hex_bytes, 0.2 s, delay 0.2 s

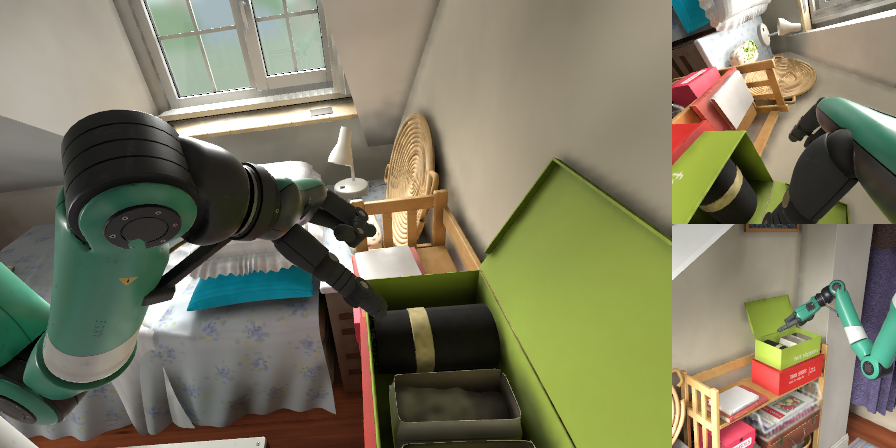R 7 262 322, 69 72 -1, 2 0 100, 85, tips 22 -14 152, 22 129 153, 9 54 93. Camera 586, -7 54 84, 99 13 0

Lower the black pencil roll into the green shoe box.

done
